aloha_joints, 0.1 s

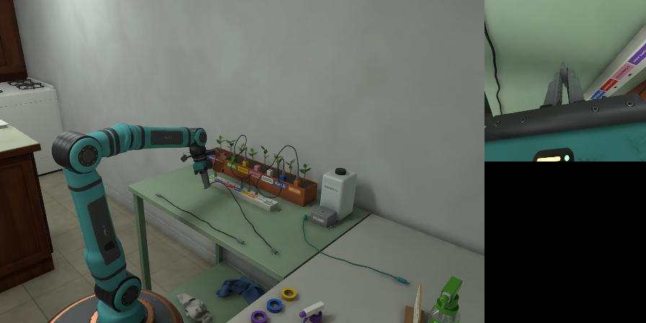R joints -16 -12 117 -12 70 67, 537 94 77, 15 -16 -98, 73 68 -1, 12. Base. Camera -296 -1232 816, 57 73 -37, 79 -61 1
[-0.285, -0.213, 2.037, -0.213, 1.227, 1.169, 0.11, 0.000, 0.000, 0.000]

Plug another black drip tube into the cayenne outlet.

[-0.359, -0.230, 2.080, -0.453, 1.055, 1.171, 0.00, 0.000, 0.000, 0.000]
